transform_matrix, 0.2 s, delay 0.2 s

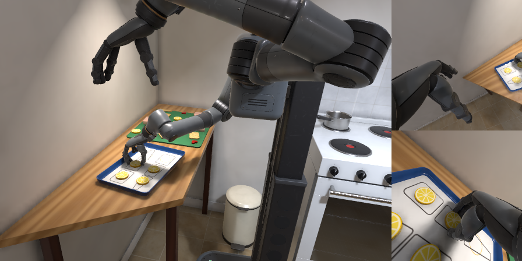R 501 -3 21, -1 0 -100, 100 -6 -1, 42, tips 17 17 123, 26 76 125, 6 74 124, -13 42 58. L 361 365 465, -1 0 -100, -100 0 1, 96, tips 17 13 122, 29 -106 123, 6 -107 125, -18 -107 121. Base. Camera 127 940 603, 12 -91 -40, -99 -15 5
right matrix: 0.065 0.998 -0.010 0.501 0.998 -0.065 0.003 -0.003 0.002 -0.010 -1.000 0.021; gripper: 0.042; thumb: 0.017 0.017 0.123; index: 0.026 0.076 0.125; middle: 0.006 0.074 0.124; ring: -0.013 0.042 0.058
left matrix: -0.001 -1.000 -0.007 0.361 -1.000 0.001 0.003 0.365 -0.003 0.007 -1.000 0.465; gripper: 0.096; thumb: 0.017 0.013 0.122; index: 0.029 -0.106 0.123; middle: 0.006 -0.107 0.125; ring: -0.018 -0.107 0.121
base: 0.000 0.000 0.000

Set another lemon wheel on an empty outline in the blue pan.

right matrix: 0.065 0.998 -0.009 0.500 0.998 -0.065 0.004 -0.004 0.004 -0.010 -1.000 0.021; gripper: 0.039; ring: -0.013 0.041 0.059
left matrix: 0.001 -1.000 -0.006 0.360 -1.000 -0.001 0.005 0.365 -0.005 0.006 -1.000 0.465
